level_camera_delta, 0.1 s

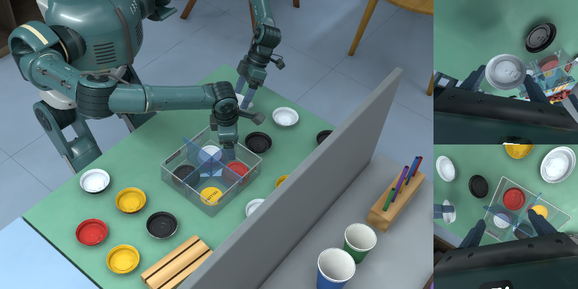R 74 1136 1024, 15 97 20, 0 20 -98, 91. L 110 1185 1242, -33 89 -31, 18 -26 -95, 82. Base. Camera 2072, 2 75 66, 100 -3 0

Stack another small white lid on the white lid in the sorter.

R479485501526503483500 L476481463482496519499 B500500500
